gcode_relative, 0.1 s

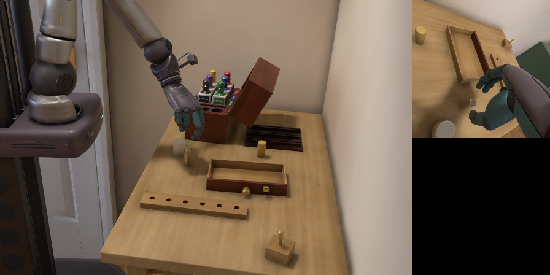R 411 24 104, 1 0 -100, 67 -75 1, 43, tips 15 18 124, 24 76 125, 6 76 125, -10 40 66, -22 39 60. Base. Camera 443 -1122 667, 1 89 -45, 100 0 3

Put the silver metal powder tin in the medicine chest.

G91 G1 X0.2 Y-1.2 Z-1.9 A-0.1 B-0.1 C-0.1 S42.8
